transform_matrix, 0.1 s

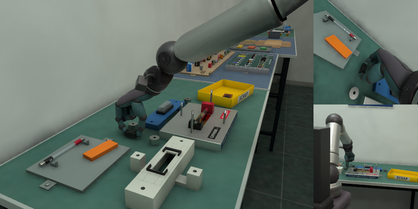R 707 146 20, -1 -1 -100, 98 19 -1, 19, tips 15 22 124, 16 67 126, 7 45 63, -10 43 56, -22 42 51. Camera 269 613 346, 56 -75 -36, -80 -60 0
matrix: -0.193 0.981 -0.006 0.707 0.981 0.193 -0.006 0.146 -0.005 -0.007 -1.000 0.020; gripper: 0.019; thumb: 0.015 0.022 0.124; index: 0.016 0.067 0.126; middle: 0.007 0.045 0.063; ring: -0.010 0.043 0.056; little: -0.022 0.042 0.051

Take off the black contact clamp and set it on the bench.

matrix: -0.193 0.981 -0.002 0.707 0.981 0.193 -0.004 0.146 -0.003 -0.002 -1.000 0.014; gripper: 0.004; thumb: 0.017 0.044 0.118; index: 0.019 0.044 0.119; little: -0.021 0.042 0.051
